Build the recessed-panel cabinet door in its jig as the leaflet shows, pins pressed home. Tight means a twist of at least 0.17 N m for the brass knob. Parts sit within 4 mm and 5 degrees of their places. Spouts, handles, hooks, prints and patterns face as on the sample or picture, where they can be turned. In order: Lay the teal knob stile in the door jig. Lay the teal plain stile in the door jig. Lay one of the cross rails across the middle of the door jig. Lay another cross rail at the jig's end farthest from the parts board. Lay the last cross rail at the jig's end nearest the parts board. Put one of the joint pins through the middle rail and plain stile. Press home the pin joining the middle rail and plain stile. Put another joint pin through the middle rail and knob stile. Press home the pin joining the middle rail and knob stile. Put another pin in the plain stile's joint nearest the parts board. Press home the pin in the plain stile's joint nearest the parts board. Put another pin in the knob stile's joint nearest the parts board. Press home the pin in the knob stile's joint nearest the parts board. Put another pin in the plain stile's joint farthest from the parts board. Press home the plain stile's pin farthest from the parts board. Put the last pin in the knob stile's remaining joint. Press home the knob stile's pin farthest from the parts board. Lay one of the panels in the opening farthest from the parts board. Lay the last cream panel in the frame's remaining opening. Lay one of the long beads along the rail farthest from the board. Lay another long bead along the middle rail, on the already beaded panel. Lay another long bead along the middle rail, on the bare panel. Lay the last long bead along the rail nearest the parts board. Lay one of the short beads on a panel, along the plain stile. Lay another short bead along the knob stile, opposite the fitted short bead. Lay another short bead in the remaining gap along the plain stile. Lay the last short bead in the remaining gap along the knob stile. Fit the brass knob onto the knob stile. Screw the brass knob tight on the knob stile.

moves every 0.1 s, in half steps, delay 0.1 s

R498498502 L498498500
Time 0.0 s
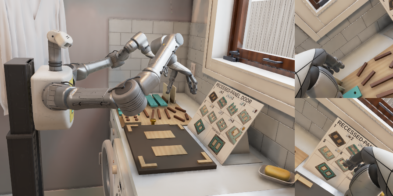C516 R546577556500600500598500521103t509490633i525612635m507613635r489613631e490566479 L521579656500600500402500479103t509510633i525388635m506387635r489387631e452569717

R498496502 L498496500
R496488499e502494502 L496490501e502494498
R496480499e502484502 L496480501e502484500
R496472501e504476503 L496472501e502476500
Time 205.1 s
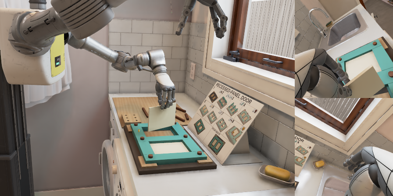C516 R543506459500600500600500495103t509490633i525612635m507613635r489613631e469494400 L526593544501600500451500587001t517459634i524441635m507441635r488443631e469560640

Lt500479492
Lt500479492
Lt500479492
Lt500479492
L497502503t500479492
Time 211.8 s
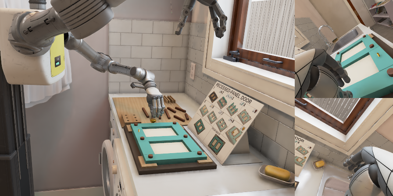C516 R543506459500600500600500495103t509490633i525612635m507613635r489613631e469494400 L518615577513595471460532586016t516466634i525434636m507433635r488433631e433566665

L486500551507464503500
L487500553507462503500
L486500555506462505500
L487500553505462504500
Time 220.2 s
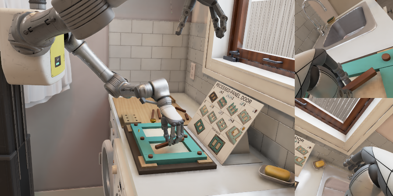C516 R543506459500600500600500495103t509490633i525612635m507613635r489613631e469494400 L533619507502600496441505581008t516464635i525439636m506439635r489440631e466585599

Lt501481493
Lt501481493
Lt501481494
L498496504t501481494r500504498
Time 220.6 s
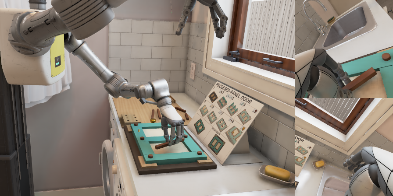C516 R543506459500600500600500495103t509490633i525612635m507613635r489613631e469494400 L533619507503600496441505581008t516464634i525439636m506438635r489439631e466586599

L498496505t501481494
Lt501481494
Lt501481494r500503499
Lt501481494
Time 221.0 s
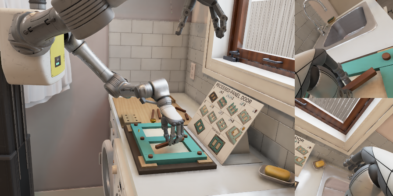C516 R543506459500600500600500495103t509490633i525612635m507613635r489613631e469494400 L533619507503600496441505581008t516464635i525439636m506438635r489439631e466586599

Lt501481494i499511496
L498506499t501481494
L500518500501502503500t501481493
L501524498500508504500t501481493i498510496r500504498
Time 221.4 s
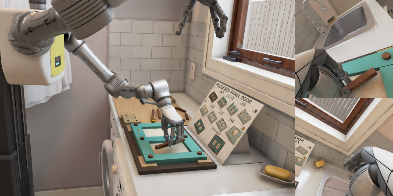C516 R543506459500600500600500495103t509490633i525612635m507613635r489613631e469494400 L533620507502600496441505581008t516464635i526440636m506438635r488439631e465586599

L500522496501516503500t501481493
L498514495500524500500t501481494
L500504496500530500500t501481494
L501498494500534500500t501481494
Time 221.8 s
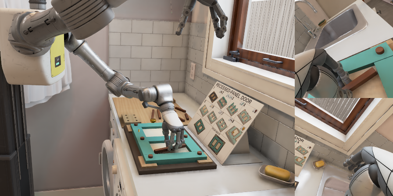C516 R543506459500600500600500495103t509490633i525612635m507613635r489613631e469494400 L534625506500600496453503588008t516464634i526439636m506438635r488439631e468584599

L500500491500536500500t501481494
L499500493500532500500t501481494
L498498495498524499500t501481494
L497496497498516499500t501481494e519478493
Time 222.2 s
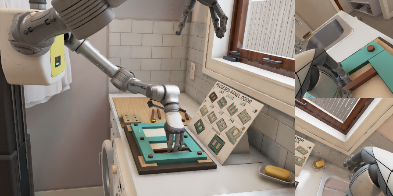C516 R543506459500600500600500495103t509490633i525612635m507613635r489613631e469494400 L534625504499600497477503597008t516464635i526439636m506438635r488439631e474577598

Lt501481494
L497496501499502502500t501481493
L497498503t501481493
Lt501481494
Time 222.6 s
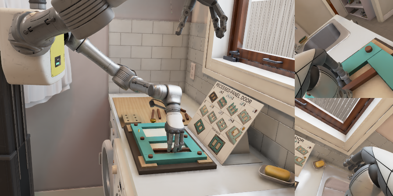C516 R543506459500600500600500495103t509490633i525612635m507613635r489613631e469494400 L534625503499600496482504598008t516464634i526439636m506438635r488439631e476574598

L498498504495498498500t501491498i498505499m500501500r500502499
L499496506485498495500t500500501i500501500m500501500r500501500
L499496508475498493500t500501500i500499500m500499500r500499500
L498496510467498492500
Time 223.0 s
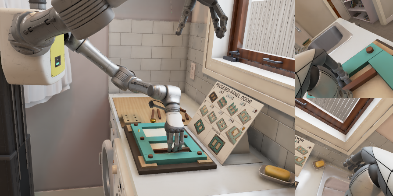C516 R543506459500600500600500495103t509490633i525612635m507613635r489613631e469494400 L534625503501599488481512597011t516466635i526439636m506438635r488439631e475576600

L498496505468496492500t500500499i500499500m500498500r500498500
L501496498475496493500i500499500m500498500r500498500
L503496488483498494500t499504499i500495499m500495500r500495500
L503498479t499505499i499493499m500495500r500494500
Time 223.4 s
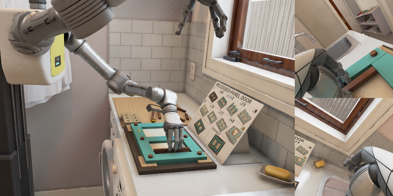C516 R543506459500600500600500495103t509490633i525612635m507613635r489613631e469494400 L535624503507595468480533592013t516466635i526437636m506436635r488437631e468582605

L502500477t500503500
L501498478t500500501i499497500
L499498487
L500500496t500498500i500501500
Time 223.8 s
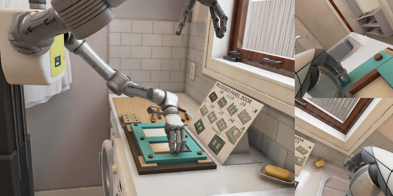C516 R543506459500600500600500495103t509490633i525612635m507613635r489613631e469494400 L536624498507594467480534592022t515469635i525431635m506432635r488431631e468582601

hold
hold
hold
L494496508
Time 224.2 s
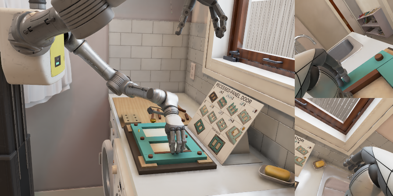C516 R543506459500600500600500495103t509490633i525612635m507613635r489613631e469494400 L536624497507594467480534592020t515468634i525432635m506432635r488431631e469582600

L493492515
L494472517
L496454518
L495458535502492501500
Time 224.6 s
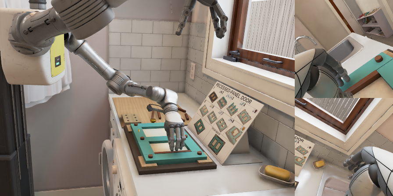C516 R543506459500600500600500495103t509490633i525612635m507613635r489613631e469494400 L536620500508594467480534592020t515468634i525432635m506432635r488431631e468582603

L493472558504482502500
L491486584504474502500
L488496600505470502500
L489500607505468502500
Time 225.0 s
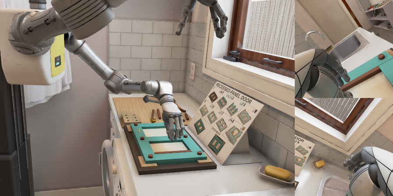C516 R543506459500600500600500495103t509490633i525612635m507613635r489613631e469494400 L535615514511595471466531589020t516468634i525432635m506431635r488431631e463584613

L491500608507468503500
L491500608507468503500
L490500605506468505500
L492500606506468505500e445516539
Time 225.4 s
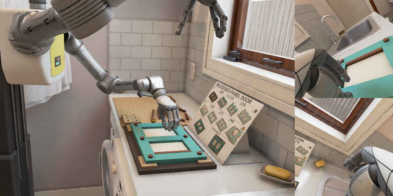C516 R543506459500600500600500495103t509490633i525612635m507613635r489613631e469494400 L533615538515596478445526579020t516468634i525432635m506432635r488431631e451589626

L491500608506468505500
L491500608506468505500
L491500608506468505500
L491500608505466504500
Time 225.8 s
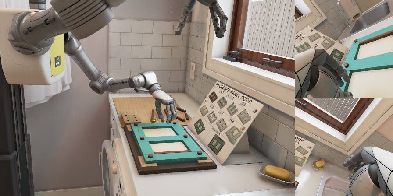C516 R543506459500600500600500495103t509490633i525612635m507613635r489613631e469494400 L532615561516598486426521564020t516468634i525432635m506431635r488431631e439592635

L493500609504466506500
L493500609504468506500
L494500607506468507500
L494500607506468507500
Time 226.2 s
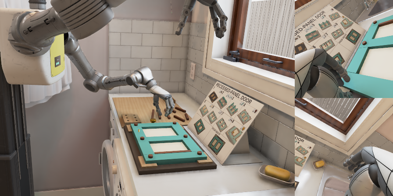C516 R543506459500600500600500495103t509490633i525612635m507613635r489613631e469494400 L530615585514599492412516544020t516468634i525432635m506431635r488431631e428591642

L492500606504468506500
L491500608503466508500
L494500607503466508500
L494500607501468507500
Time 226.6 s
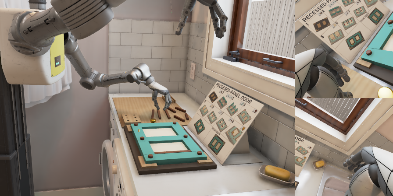C516 R543506459500600500600500495103t509490633i525612635m507613635r489613631e469494400 L529615608510599497403510521020t516468634i525432635m506431635r488431631e421589648

L493502602502470505500
L493518584502474505500
L495532559502480505500
L498536530
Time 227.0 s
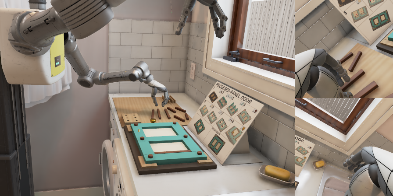C516 R543506459500600500600500495103t509490633i525612635m507613635r489613631e469494400 L528618628506600499400506501020t516468634i525432635m506431635r488431631e416588652

L497530507
L497516501
L498504499
hold
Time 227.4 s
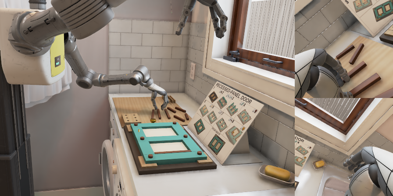C516 R543506459500600500600500495103t509490633i525612635m507613635r489613631e469494400 L528624631505600500400505498020t516468634i525432635m506431635r488431631e415589651

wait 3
L498498499
L499498497
hold
hold
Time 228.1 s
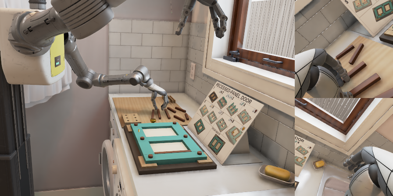C516 R543506459500600500600500495103t509490633i525612635m507613635r489613631e469494400 L528624631505600500400505498020t516468634i525432635m506431635r488431631e415589651

hold
L496510500
L495520502500498500500
L497528503
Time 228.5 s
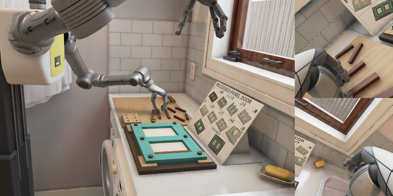C516 R543506459500600500600500495103t509490633i525612635m507613635r489613631e469494400 L527625631505600500400505498020t516468634i525432635m506431635r488431631e415589650

L498528499
L498524499
L497518501
hold
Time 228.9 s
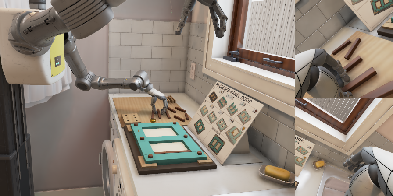C516 R543506459500600500600500495103t509490633i525612635m507613635r489613631e469494400 L528631631505600500400505498020t516468634i525432635m506431635r488431631e414591648

hold
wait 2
L498502499t500497500i500504500m500503500r500503500
Lt501496500i500505500m500505500r500505500
Li500505500m500505500
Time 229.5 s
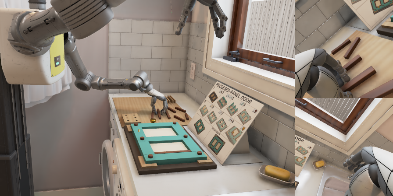C516 R543506459500600500600500495103t509490633i525612635m507613635r489613631e469494400 L527631631505600500400505498019t516467634i525432636m506432635r488432631e414592648

Lt501495500i499506500m500505500r500505500
Lt501495500i500506500m500505500r500505500
Lt500499500i500506500m500505500r500505500
Lt501495499i500503499m500501500r500506500
